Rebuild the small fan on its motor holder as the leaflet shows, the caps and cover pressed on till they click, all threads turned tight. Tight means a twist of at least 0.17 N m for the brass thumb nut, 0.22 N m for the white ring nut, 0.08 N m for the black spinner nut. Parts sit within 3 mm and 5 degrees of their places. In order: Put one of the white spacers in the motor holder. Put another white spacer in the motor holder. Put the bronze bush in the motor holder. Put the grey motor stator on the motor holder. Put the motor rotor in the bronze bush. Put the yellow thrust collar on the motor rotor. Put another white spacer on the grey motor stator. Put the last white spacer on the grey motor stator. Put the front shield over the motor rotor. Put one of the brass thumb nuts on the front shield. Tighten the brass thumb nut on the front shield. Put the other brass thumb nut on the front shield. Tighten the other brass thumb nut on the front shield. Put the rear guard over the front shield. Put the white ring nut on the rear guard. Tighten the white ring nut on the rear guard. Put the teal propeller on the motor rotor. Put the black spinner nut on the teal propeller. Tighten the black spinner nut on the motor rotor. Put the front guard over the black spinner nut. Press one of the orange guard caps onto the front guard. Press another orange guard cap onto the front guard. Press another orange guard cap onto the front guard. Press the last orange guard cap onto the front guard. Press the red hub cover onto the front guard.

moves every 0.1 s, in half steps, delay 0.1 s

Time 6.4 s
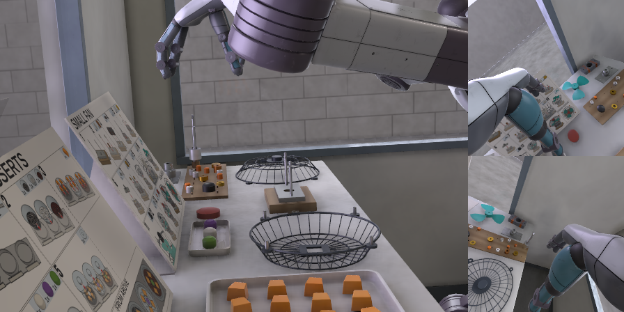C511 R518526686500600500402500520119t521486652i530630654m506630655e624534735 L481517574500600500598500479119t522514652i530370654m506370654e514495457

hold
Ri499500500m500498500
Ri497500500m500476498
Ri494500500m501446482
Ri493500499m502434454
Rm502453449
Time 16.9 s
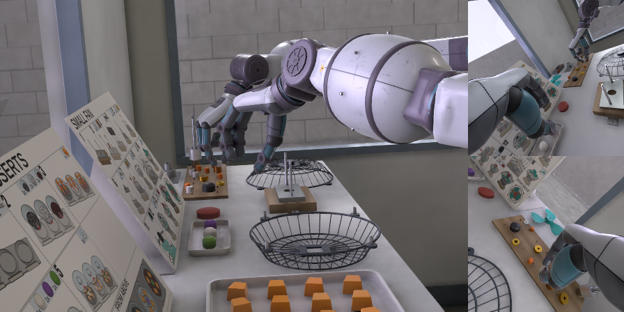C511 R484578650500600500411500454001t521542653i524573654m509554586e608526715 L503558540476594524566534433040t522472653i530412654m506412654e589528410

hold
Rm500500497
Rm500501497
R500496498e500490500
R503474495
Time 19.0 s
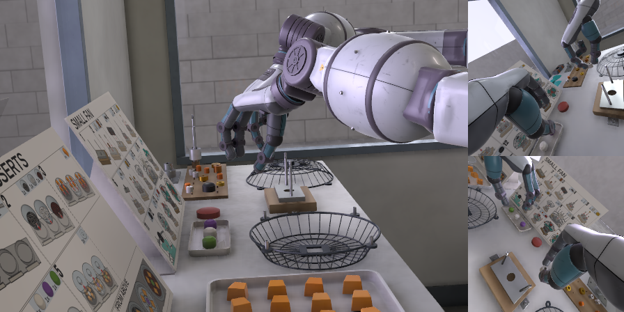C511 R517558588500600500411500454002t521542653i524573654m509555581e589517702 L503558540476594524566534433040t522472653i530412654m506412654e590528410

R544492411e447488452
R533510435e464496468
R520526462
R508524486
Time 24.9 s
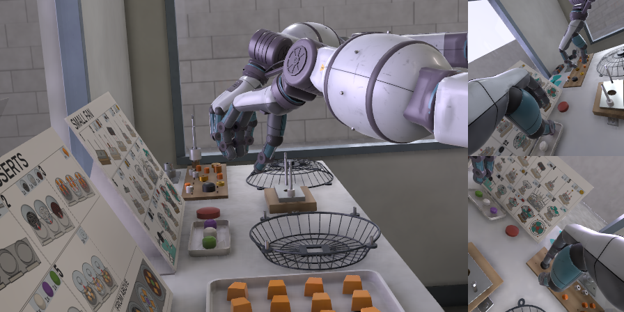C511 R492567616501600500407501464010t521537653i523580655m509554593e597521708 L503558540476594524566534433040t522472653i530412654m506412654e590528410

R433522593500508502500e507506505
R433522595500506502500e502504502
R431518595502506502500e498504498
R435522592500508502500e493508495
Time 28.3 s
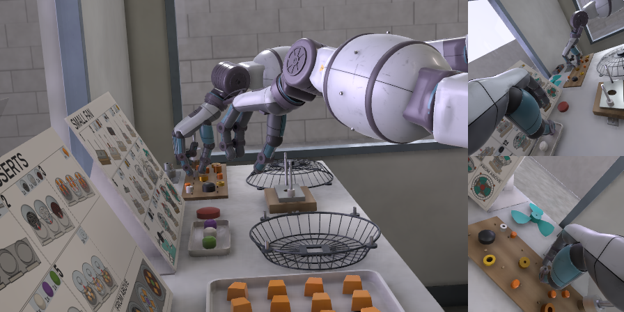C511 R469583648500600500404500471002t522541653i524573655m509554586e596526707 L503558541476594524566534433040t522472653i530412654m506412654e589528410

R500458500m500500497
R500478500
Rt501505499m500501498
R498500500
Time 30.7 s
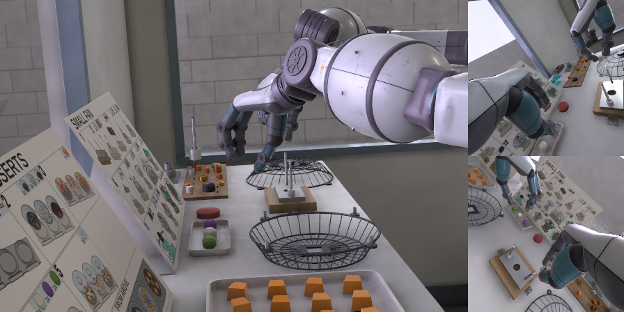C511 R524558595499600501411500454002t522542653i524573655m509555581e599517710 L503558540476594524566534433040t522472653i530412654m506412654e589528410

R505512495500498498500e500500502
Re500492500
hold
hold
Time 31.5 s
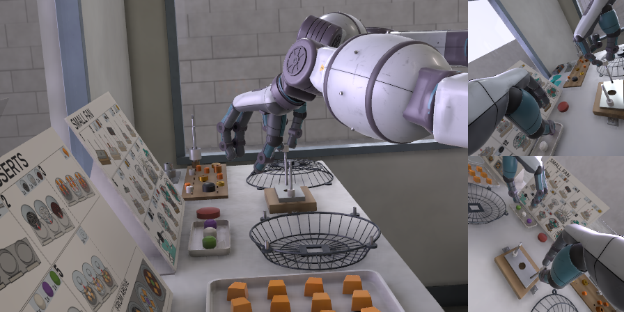C511 R524561594500600500412500453002t522542653i524573655m509555581e599517710 L503558540476594524566534433040t522472653i530412654m506412654e589528410

R500506500
hold
hold
R500520500
R500542500
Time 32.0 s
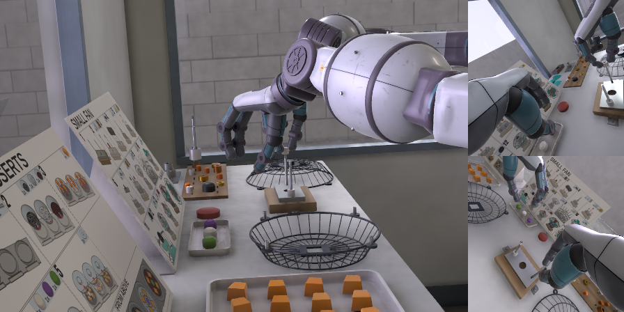C511 R524562594500600500412500453002t522542653i524573655m509555581e599518710 L503558540476594524566534433040t522472653i530412654m506412654e589528410

R500556500
R500554500
R500554500e505518503
R500552500
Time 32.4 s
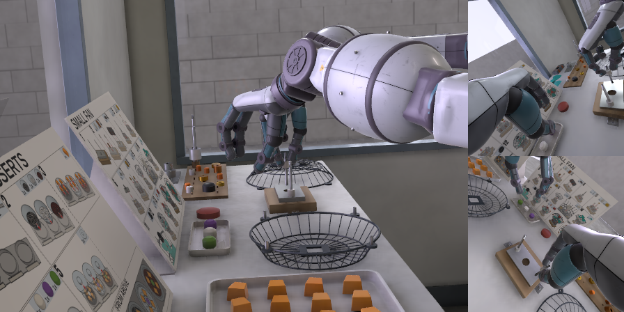C511 R524571594500600500412501453002t522542653i524573655m509555581e600522710 L503558540476594524566534433040t522472653i530412654m506412654e589528410

R500540500
R502530500
R500514500
hold
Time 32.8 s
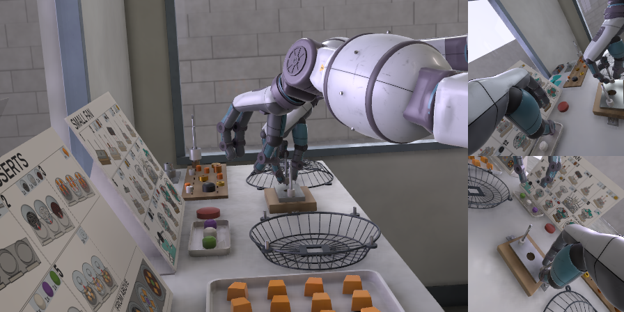C511 R524580594500600500412501453002t522542653i524573655m509555581e600526710 L503558540476594524566534433040t522472653i530412654m506412654e589528410

hold
Rt501504499i500496499
Rt500501500i500499500
Rt500499500i500501500
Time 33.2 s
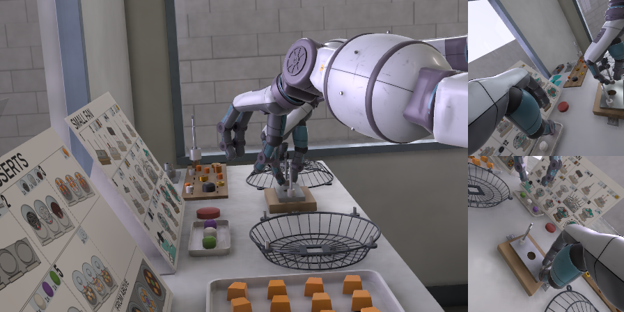C511 R524580594500600500412500453002t522542653i524574655m509555581e600526710 L503558540476594524566534433040t522472653i530412654m506412654e589528410

hold
Rt500499500i500501500
Rt500499500i500501500
Rt500497500i500503500
Rt500495500i499505500m500500503
Rt500496500m500498506
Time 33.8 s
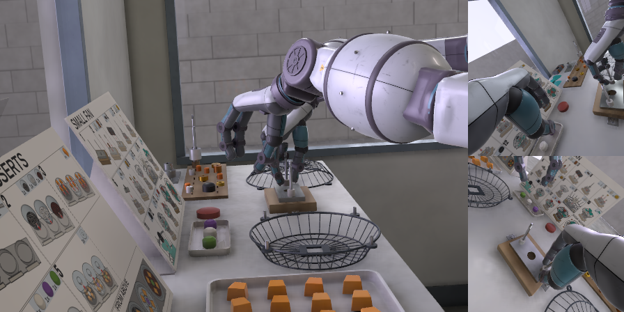C511 R524580594500600500412500453006t521539653i524576655m509555581e600526710 L503558540476594524566534433040t522472653i530412654m506412654e589528410

Rt500498500m500497508
Rm500498509
Rm500501507
Rm499502507
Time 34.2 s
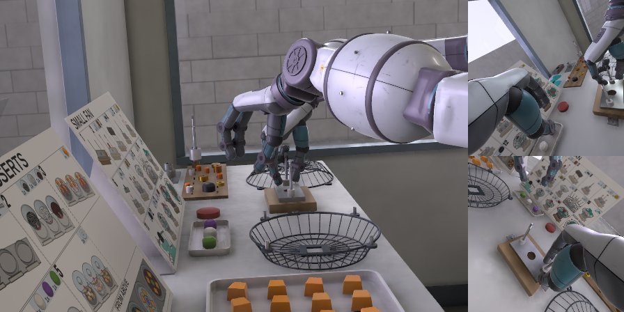C511 R524580594500600500412500453010t521536653i523580655m509552591e600526710 L503558540476594524566534433040t522472653i530412654m506412654e589528410

Rm499502504
Rm500501500
hold
R495492507t500497500i500503500m500500498
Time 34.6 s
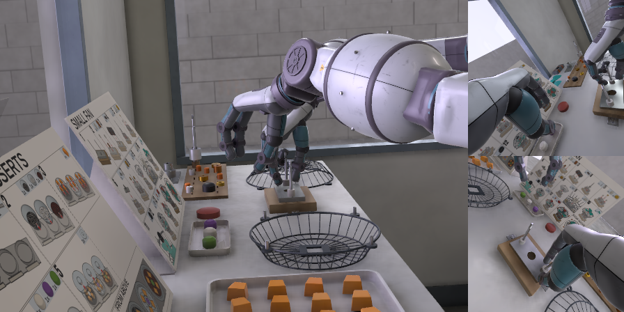C511 R524580594500600500412500453011t521536653i523580655m508554595e600526710 L503558540476594524566534433040t522472653i530412654m506412654e589528410

R486478523500496500500
R470472548500492500500
R452482577500486500500
R442492597500484500500e543488527
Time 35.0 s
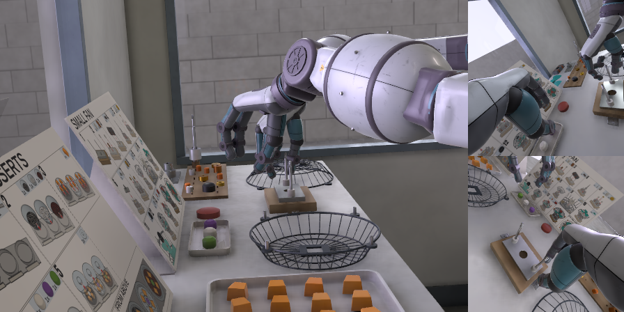C511 R520576600500600501413500450015t521533653i523583655m508554593e602524711 L503558540476594524566534433040t522472653i530412654m506412654e589528410

R437496604500484500500e539488524
R436496602500484500500e529492517
R438498602500482498500e518502509
R436496600500482500500e511500506
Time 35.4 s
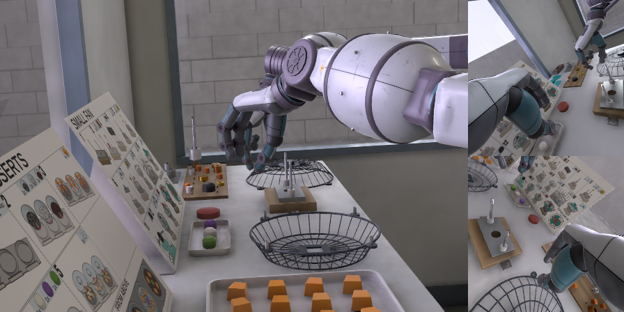C511 R506575623500600501421501439016t521533653i523583655m508554593e610523716 L503558540476594524566534433040t522472653i530412654m506412654e589528410

R436496602500484500500
R436496602500484500500
R438496602500482500500
R438498600500482500500
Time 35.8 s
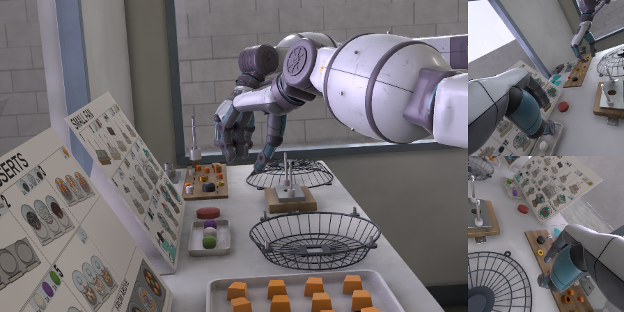C511 R495575640501600500428500431016t521533653i523583655m508554593e610523716 L503558540476594524566534433040t522472653i530412654m506412654e589528410

R438496598500484502500e473502484
R449508582502486500500
R465526557502492502500
R484536527502496500500
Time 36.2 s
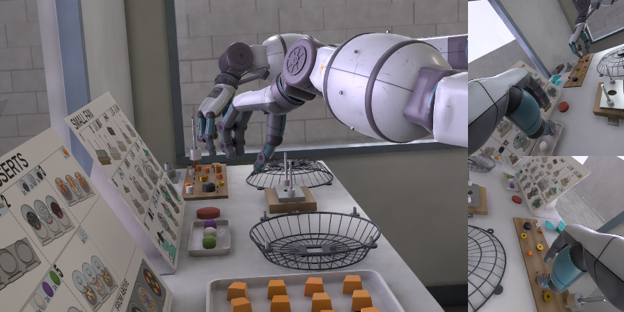C511 R483576659500600500436500423016t521533653i523583655m508554593e605525713 L503558540476594524566534433040t522472653i530412654m506412654e590528410

R494522511
hold
hold
hold
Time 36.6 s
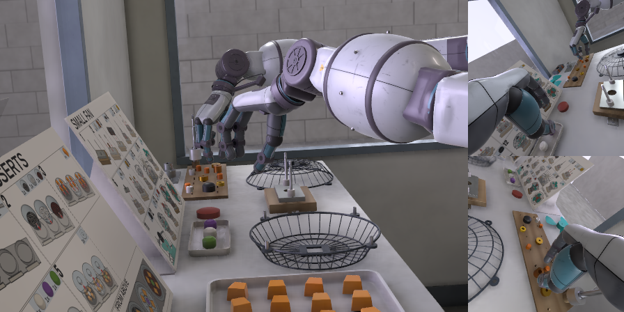C511 R482579661500600500436500423016t521533653i523583655m508554593e604527712 L503558540476594524566534433040t522472653i530412654m506412654e590528410

R502512500
R504526499
R504532499
R500526500
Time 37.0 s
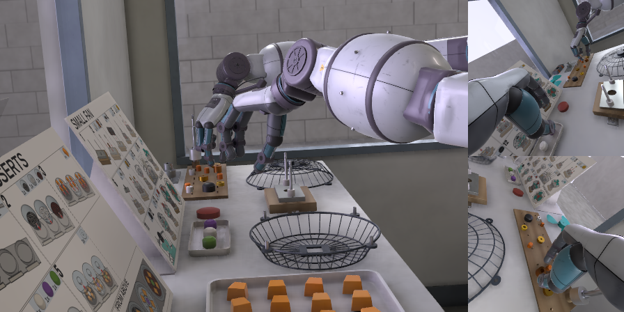C511 R483583660500600500436500423016t521533653i523583655m508554593e605528713 L503558540476594524566534433040t522472653i530412654m506412654e590528410

R500516500
hold
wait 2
Rt500505500i500495500
Rt500506500i500494500
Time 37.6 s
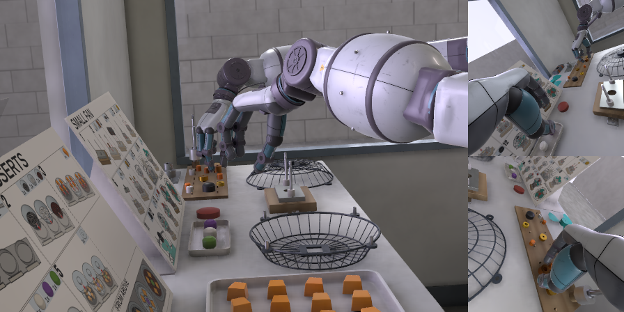C511 R483585660500600500436500423016t521533653i523583655m508554593e605529712 L503558540476594524566534433040t522472653i530412654m506412654e590528410

Ri500494500
Rt500501499i500497499
Rt501504499i501494499m500500498
Rt501507498i501493498m500499496
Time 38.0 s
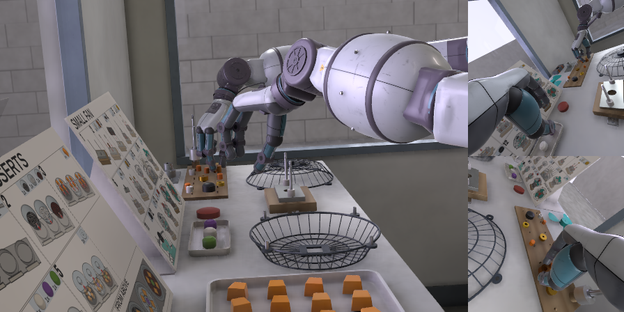C511 R483585660500600500436500423008t521537653i523577655m508554593e605529712 L503558540476594524566534433040t522472653i530412654m506412654e590528410

R500492500t501505499i501496499
R500478500t500506499i500496499m500500496
R500464500m500500496e500482502
R500454500m500500496e500478502
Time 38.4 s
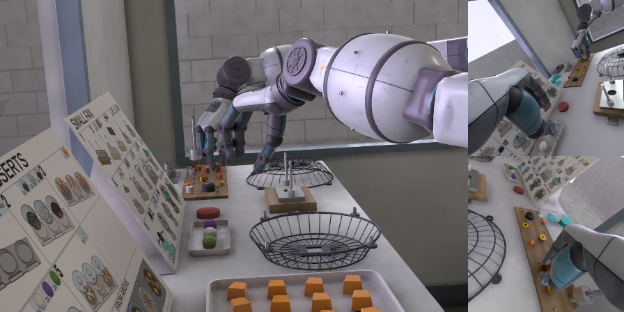C511 R483583661500600500436500423007t521538653i524576655m508554589e605528712 L503558541476594524566534433040t522472653i530412654m506412654e590528410

R500460498t501505499i501494498m500500496
R500476498m500500496
Rt501506499m500500496
Rm500501497
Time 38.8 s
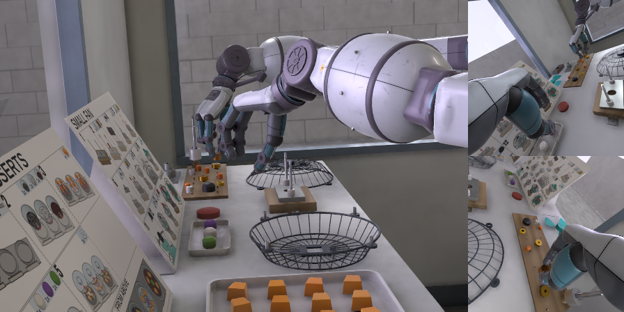C511 R483576660500600500436500423006t521538653i524576655m508554583e604525713 L503558540476594524566534433040t522472653i530412654m506412654e589528410

Rm500501498
Rt500504499i500496499m500501498
hold
Rt500500499i500500501m500500501
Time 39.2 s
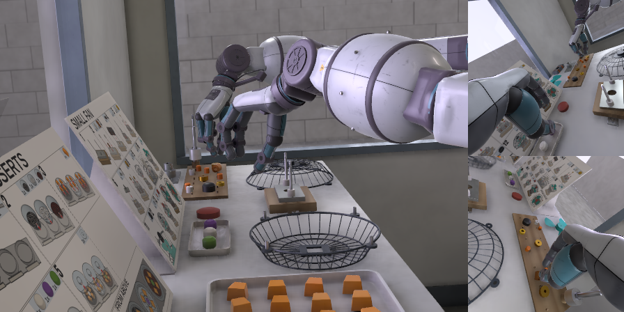C511 R483576660500600500436500423000t522545652i525569653m508555580e604525713 L503558540476594524566534433040t522472653i530412654m506412654e589528410

Rt500493501i499508502m500501504
Rt499487502i498514502m500499510
Rt499488502i498513501m500499507
Rt500492501m500500504
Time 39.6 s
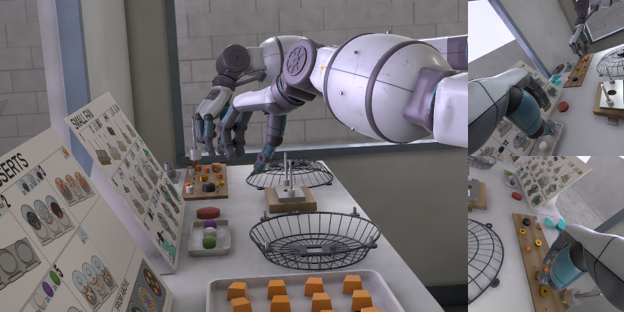C511 R483576660500600500436500423013t521535653i523582655m509554588e604525713 L503558540476594524566534433040t522472653i530412654m506412654e589528410

Rm500500503
Rm500500503
Rm500500503
Rm500500502
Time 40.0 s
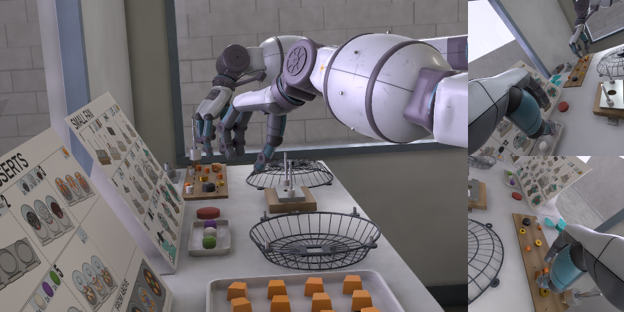C511 R483576660500600500436500423018t521531653i523585655m509554592e604525713 L503558540476594524566534433040t522472653i530412654m506412654e589528410

Rm500500502
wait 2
R500490502498508502500
R500480502494518503500
R501484506491534506500
R504500510485548507500
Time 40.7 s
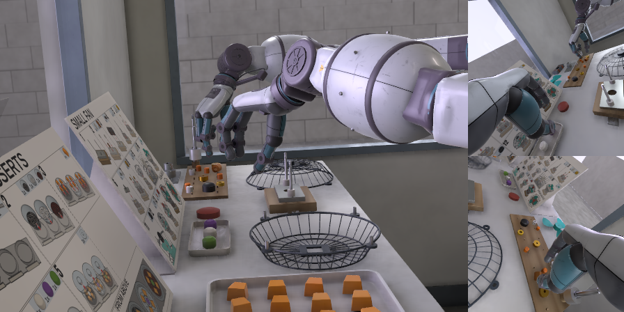C511 R482573661499600498430498428018t521531653i523585655m509554593e608525715 L503558540476594524566534433040t522472653i530412654m506412654e589528410

R504512511481556505500
R504514511481558505500e555496527
R504512510480558503500e546490522
R506510509478558504500
